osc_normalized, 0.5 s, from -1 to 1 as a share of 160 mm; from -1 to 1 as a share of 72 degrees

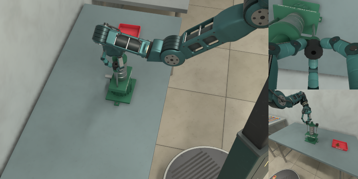R 481 271 253, 1 0 -100, -38 93 -1, 29, tips 0 -22 151, 20 11 152, -20 12 152. Base. Camera -369 773 1363, 50 -35 -79, -57 -82 0

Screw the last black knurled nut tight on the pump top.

[0.000, 0.000, 0.000, 0.001, 0.000, -0.009, 0.37, 0.000, -0.067, 0.010, 0.057, 0.036, 0.006, -0.041, 0.023, 0.006, 0.000, 0.000, 0.000]
